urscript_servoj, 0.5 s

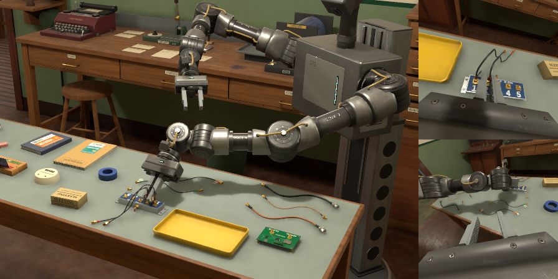R joints 116 47 -122 112 -8 12 96, 570 -116 193, 30 83 -47, 94 -34 0, 40. L joints 69 -4 -58 39 0 -76 76, 832 140 39, 67 45 -59, 56 -83 0, 8. Torso joints 598. Camera 1332 1505 849, -42 -82 -40, -89 45 2
servoj([2.0258, 0.8203, -2.1358, 1.9589, -0.1452, 0.2150, 1.6838]) # right
rq_move(162) # right
servoj([1.2094, -0.0691, -1.0055, 0.6776, -0.0003, -1.3213, 1.3189]) # left
rq_move(237) # left
set_torso([0.598])

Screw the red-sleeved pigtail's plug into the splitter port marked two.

servoj([2.0262, 0.8206, -2.1354, 1.9586, -0.1453, 0.2160, 1.6842]) # right
servoj([1.0983, 0.1209, -0.8729, 1.0234, -0.2522, -1.1671, 1.2013]) # left
rq_move(254) # left
